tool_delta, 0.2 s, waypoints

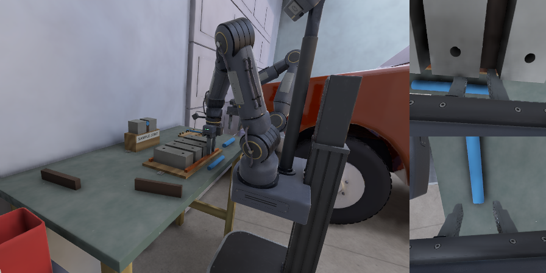R 193 262 1168, -7 99 -14, -89 0 45, 47. L 49 306 872, 0 100 0, 45 0 90, 29. Base. Camera 1167, 2 27 96, 100 -7 0

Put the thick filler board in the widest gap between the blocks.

R500500500500500500500 L500500497500500500499 B500500500
